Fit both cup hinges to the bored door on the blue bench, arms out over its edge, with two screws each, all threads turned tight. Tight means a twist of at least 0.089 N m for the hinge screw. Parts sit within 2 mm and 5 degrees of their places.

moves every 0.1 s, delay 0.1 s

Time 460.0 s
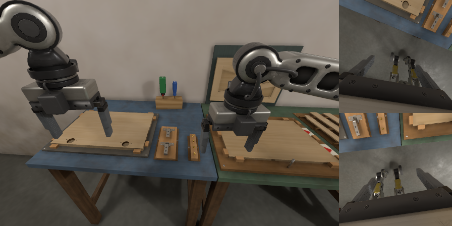C533 R538570310500600500600500505110e605526287 L449557309500600500600500505110e390515270 E497533

hold
B502500497
B506500487
B512500474
B517499462
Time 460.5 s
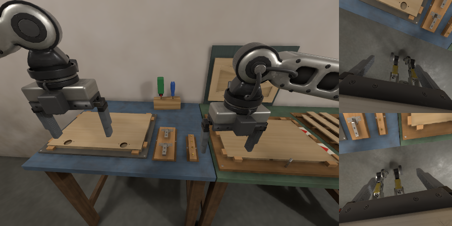C533 R538570310500600500600500505110e605526287 L449557309500600500600500505110e390515269 E497533

L501500501 B523499451
R501500500 L501500501 B527499441
B531498433
R501500500 L501501501 B534498427
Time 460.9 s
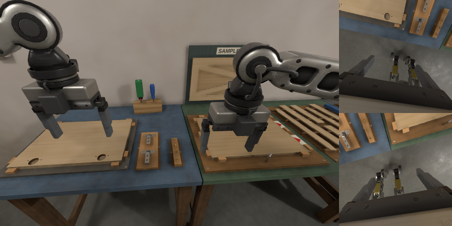C533 R538570310500600500600500505110e606526287 L450557309500600500600500505110e390515270 E497533

B535497423
B536497422
B535497423
B534498426
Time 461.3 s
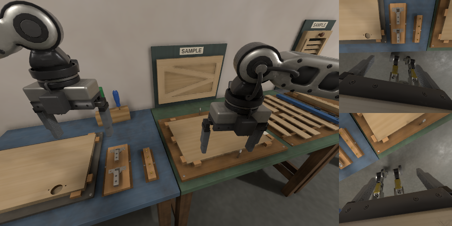C533 R538570310500600500600500505110e605526286 L450557309500600500600500505110e390515270 E497533

B531498431
B528498438
B524499447
L500499499 B520500458
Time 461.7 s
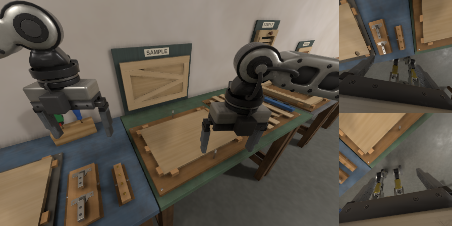C533 R538570310500600500600500505110e604526287 L450557309500600500600500505110e389515267 E497533

R499500500 B514500470
B508500483
L499500499
hold
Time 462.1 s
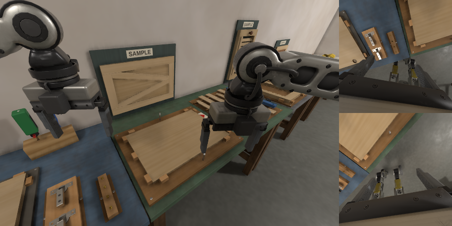C533 R538570310500600500600500505110e605526286 L450557309500600500600500505110e390515270 E497533

hold
L500500500
hold
R499500500
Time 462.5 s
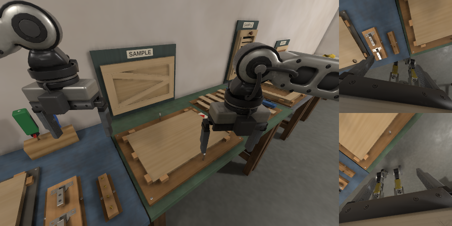C533 R538570310500600500600500505110e605526287 L449557309500600500600500505110e390515270 E497533

hold
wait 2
E504500
E521502
E549504
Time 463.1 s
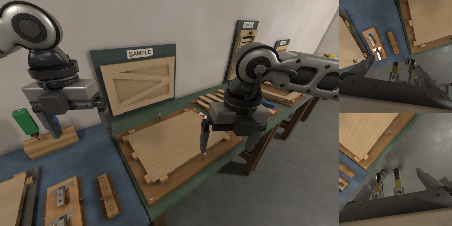C533 R538570310500600500600500505110e605526286 L450557309500600500600500505110e390515271 E498533

E583507
E614509
E637511
E651512
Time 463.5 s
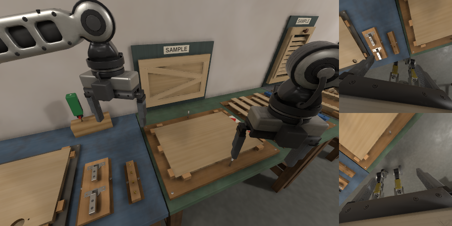C534 R560569296500600500597500476110e618525255 L475556321500600500597500477110e407515300 E514534

E654512
E646512
E628510
E601508
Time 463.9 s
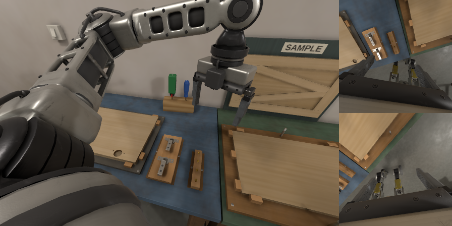C537 R591568247500600500564500423110e612524179 L537555318500600500564500423110e471513342 E551537

E567505
hold
hold
hold
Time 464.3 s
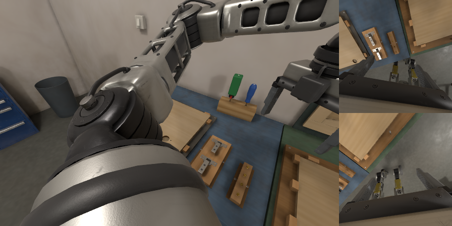C539 R593567215500600500533500406110e589523144 L567554300500600500533500406110e513513346 E571539

hold
hold
hold
L499501500500500500494
L496508502500497500500
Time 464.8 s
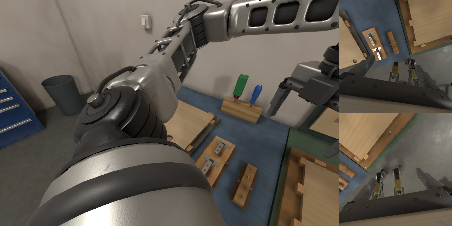C539 R592567214500600500531500405110e588523142 L568554298500600500532500405110e515513345 E572539

L492517505500494500487
L487529509500490500500
L483538512500487500486
L480544513500485500500
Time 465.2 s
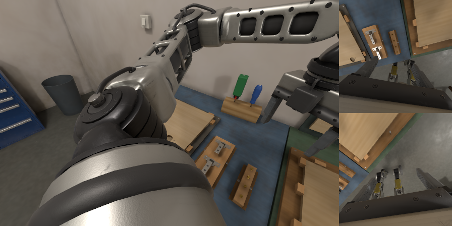C539 R592567214500600500531500405110e588523142 L564564301500600500542500409078e509518349 E572539

L479546514500484500486
L478547514500483500500
L478546514500484500487
L479545514500485500500e473515506
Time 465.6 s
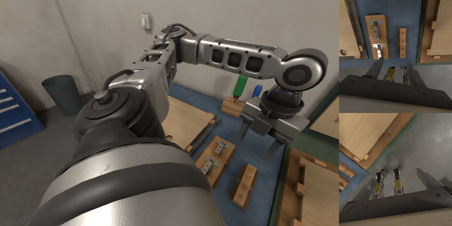C539 R592567214500600500531500405110e588523142 L555583307500600500562500422051e498528353 E572539

L479544514500485500495e476513503
L480540513500489500500
L481534512500493500500
L482529511
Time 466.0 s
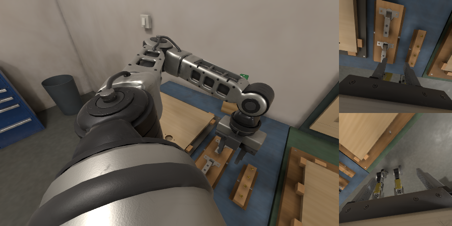C539 R592567214500600500531500405110e588523142 L547599312500600500575500434045e490532354 E572539

L483525510500499500500
L486521509
L490516507
L495509504
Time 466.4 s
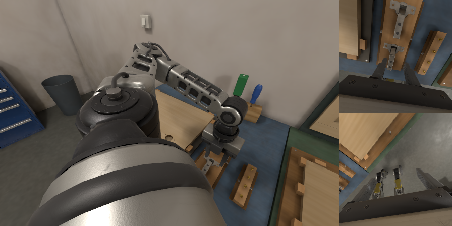C539 R592567214500600500531500405110e588523142 L540610316500600500577500436045e482535354 E572539

hold
hold
L500499500
hold
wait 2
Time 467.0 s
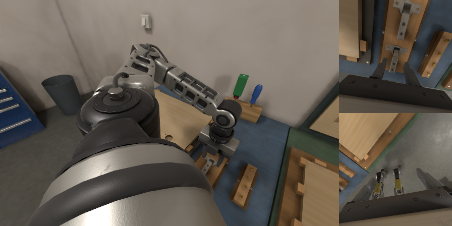C539 R592567214500600500531500405110e588523142 L539612317500600500577500436045e481535354 E572539

L499508501
L499517502
L499520501500499500500
L500517501
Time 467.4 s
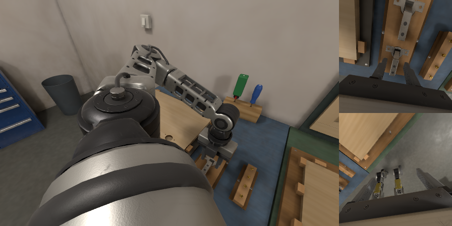C539 R592567214500600500531500405110e588523142 L539617318500600500577500436045e481536354 E572539

L500511500
L500506500
L500502500
hold
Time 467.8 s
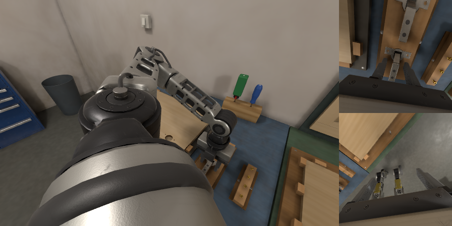C539 R592567214500600500531500405110e588523143 L539621318500600500577500436045e483537354 E572539

L500499500500500500460
L500500500500500500460
L500500500500500500464
hold
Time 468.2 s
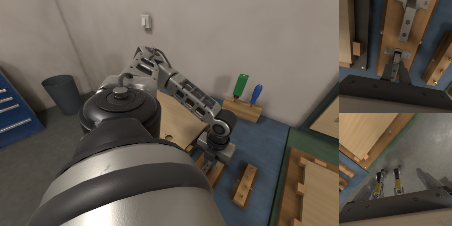C539 R592567214500600500531500405110e588523143 L539621318500600500577500436017e483537354 E572539

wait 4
L500493500
L500485500
L500476501
L496471503
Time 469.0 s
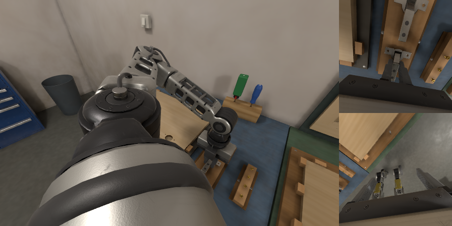C539 R592567214500600500531500405110e588523142 L539618318500600500577500436017e482537354 E572539

L482477513499500501500
L467487524
L458495531498500502500
L456498533
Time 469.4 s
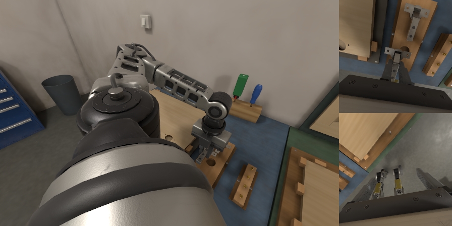C539 R592567214500600500531500405110e588523142 L529609325499600499577500436017e461535350 E572539

L456500534498500502500e444502473
L455501534
L456501534498501502500
L455500534
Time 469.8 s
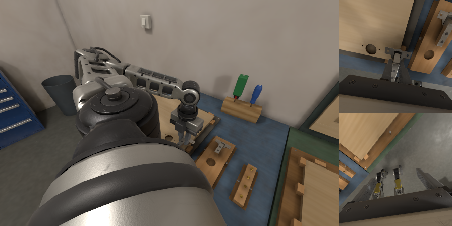C539 R592567214500600500531500405110e588523142 L513609337498600496577499437017e444536341 E572539

L456499534499500502500e471499474
L455499534499500502500e477499477
L455500534498500502500e482497481
L455500534498500502500e487497485
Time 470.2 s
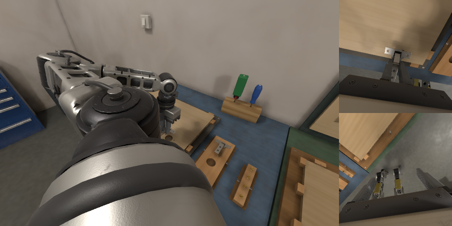C539 R592567214500600500531500405110e588523142 L493609352495600494577500436017e431535330 E572539

L456500534499500502500e491498489
L456500534499501502500e494499492
L456500534499501502500e497500496
L456500534499500502500
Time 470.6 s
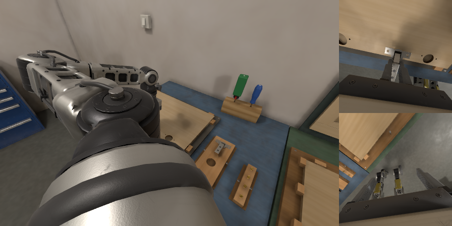C539 R592567214500600500531500405110e588523142 L474609366493599491577500436017e427534325 E572539

L456500534499500502500
L456499534498500502500
L457499533
L461501530499500501500
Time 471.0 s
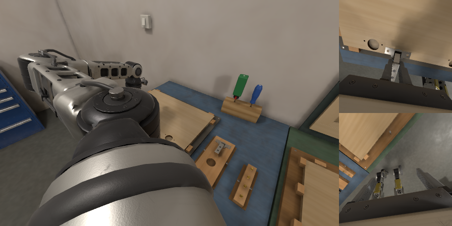C539 R592567214500600500531500405110e588523142 L455609380490599488577500436017e428534326 E572539

L474506520
L487510511500501501500
L496508504
L499503501500500501500
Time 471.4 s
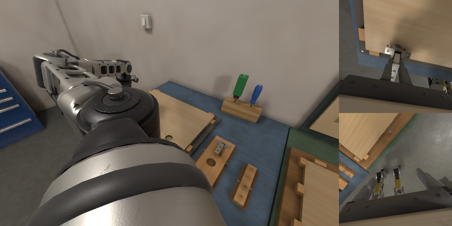C539 R592567214500600500531500405110e588523142 L443611389490599486577499436017e431535330 E572539

hold
hold
hold
L500503500
L499505500
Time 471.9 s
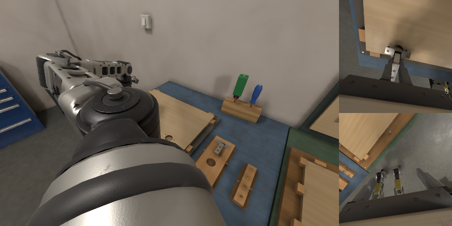C539 R592567214500600500531500405110e588523142 L443612390489598486577500436017e432535331 E572539

L499506500
L500505501e500507499
L501504502501500499500e500506500
L502503502
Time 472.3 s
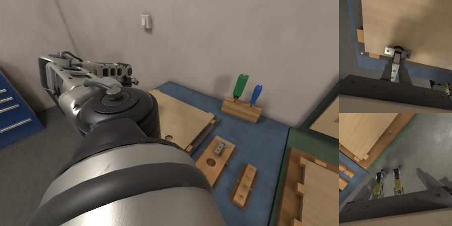C539 R592567214500600500531500405110e588523142 L442614390489598487577500436017e432537331 E572539

L502503502503500498500
L502504501505500496500
L500505500506500494500
L500505499506500494500
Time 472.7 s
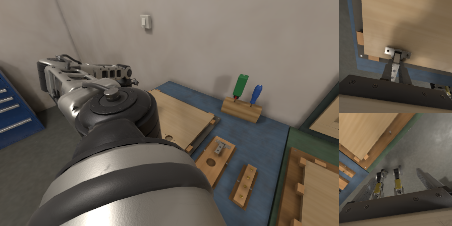C539 R592567214500600500531500405110e588523142 L443616390492599491577500436017e431538329 E572539

L500505499506500495500
L500504499505500496500
L500502499
hold
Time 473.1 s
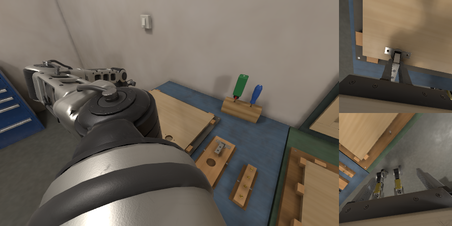C539 R592567214500600500531500405110e588523143 L443618390500600500577500436017e426540324 E572539

hold
L500501499500500500517
hold
hold
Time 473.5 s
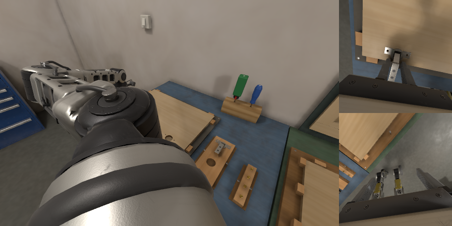C539 R592567214500600500531500405110e588523142 L443618390500600500577500436034e426540324 E572539

hold
L500495500
L500488500
L505481498
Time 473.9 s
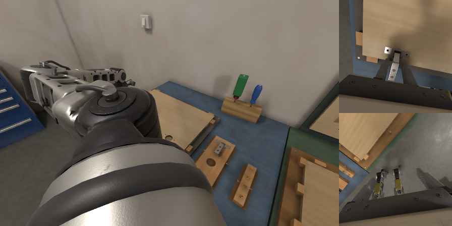C539 R592567214500600500531500405110e588523142 L443617390500600500577500436034e426540323 E572539

L514478494
L527482487
L540492481
L548498478500500500503
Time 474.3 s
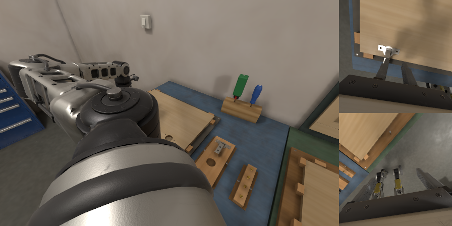C539 R592567214500600500531500405110e588523143 L451609386500600501577501436034e425536322 E572539

L551500477e503500504
L551500477e506501509
L551500477499500499500e509500512
L551500477e513502516
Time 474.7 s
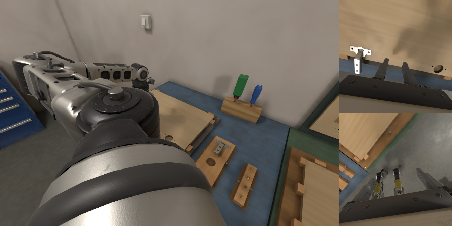C539 R592567214500600500531500405110e588523143 L472609377500600501577501436037e426534324 E572539

L551500477e515502518
L550501477500500500503e518502520
L550500476
L551500477
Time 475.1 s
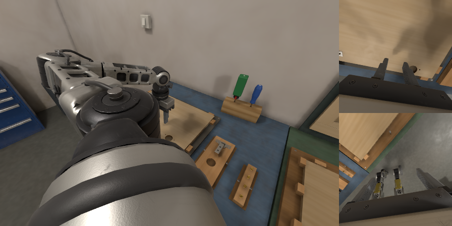C539 R592567214500600500531500405110e588523142 L497609366500600501577501436040e435535334 E572539

L551501477
L550500477
L550500477
L551500477500500500503
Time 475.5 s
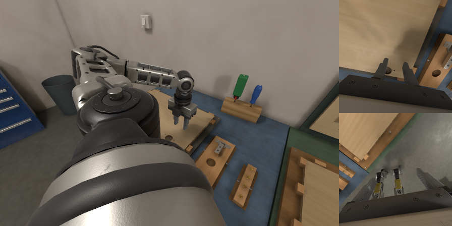C539 R592567214500600500531500405110e588523142 L516609357500600500577500436040e446535342 E572539

L551500477
L550499477
L550499477
L550500477
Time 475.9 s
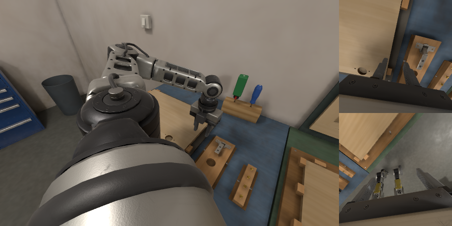C539 R592567214500600500531500405110e588523142 L537609347499600501577501436043e466535351 E572539

L548500478e552498506
L537504483499500499503e542497503
L521510491
L508511497
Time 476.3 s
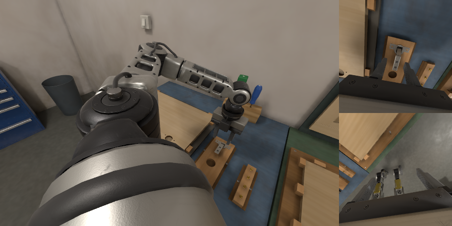C539 R592568214500600500531500405110e588523143 L555610339500600500577500436046e487534354 E572539

L502506499
hold
hold
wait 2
L499509500
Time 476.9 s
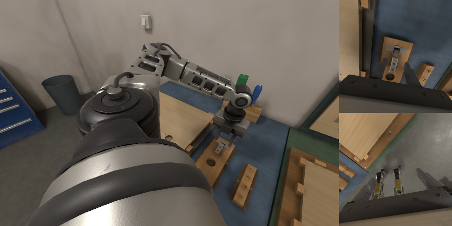C539 R592567214500600500531500405110e588523142 L556613339500600500577500436046e490535354 E572539

L499517501
L499521501
L500518500
L500512500
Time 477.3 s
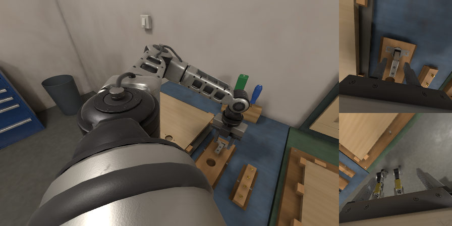C539 R592567214500600500531500405110e588523142 L556618339500600500577500436046e491536354 E572539

L500506500501500500500
hold
hold
hold
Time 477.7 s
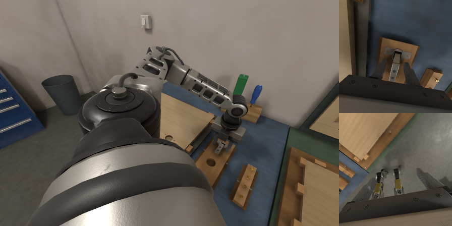C539 R592567214500600500531500405110e588523142 L556622339500600500577500436046e492537354 E572539

L500500500500500500460
L500500500500500500460
L500500500500500500460
hold
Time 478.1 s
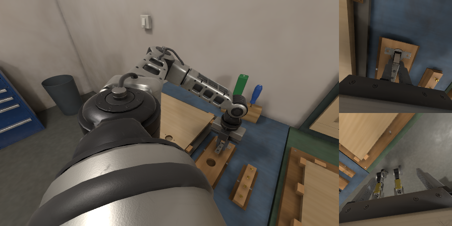C539 R592567214500600500531500405110e588523142 L556622339500600501577500436017e492537354 E572539

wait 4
L500493500
L500485500
L500475500
L496471501
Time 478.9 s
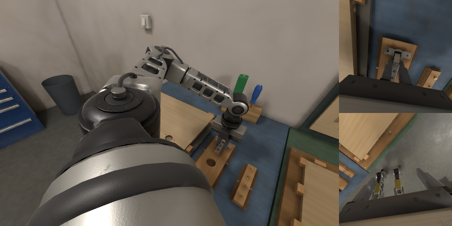C539 R592567214500600500531500405110e588523142 L556619339500600500577500436017e491537354 E572539

L479476502498500501500
L460486504497500503500
L448494506497500503500
L445498506496500503500
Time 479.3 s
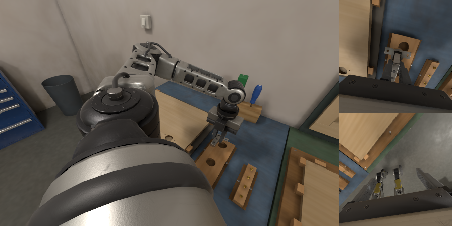C539 R592567214500600500531500405110e588523142 L547609340499600498577500436017e480535354 E572539

L443500506496500504500
L443500506496500504500
L444500506496500504500e449502477
L445500506497500503500e451504474
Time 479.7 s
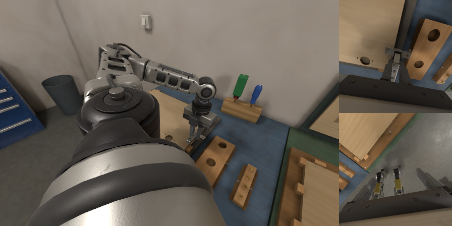C539 R592567214500600500531500405110e588523142 L524609342494600493577500436017e457535348 E572539

L447500505497500503500
L450501505497500503500
L466506504498500503500
L483510502499500502500
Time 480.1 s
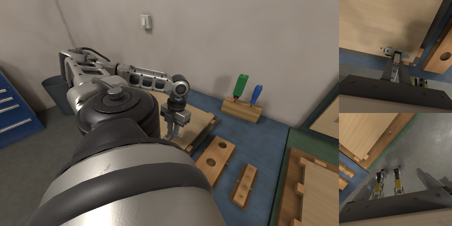C539 R592567214500600500531500405110e588523142 L501609344490599488577500436017e438535337 E572539

L494508501
hold
hold
hold
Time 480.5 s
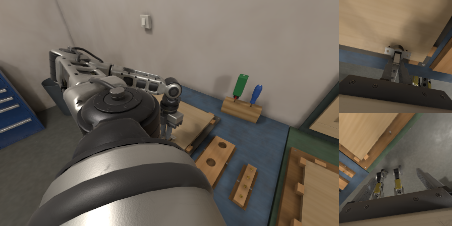C539 R592567214500600500531500405110e588523142 L496612345489598487577500436017e436534335 E572539

hold
L500504500
L500508500
L500508500
L500506501
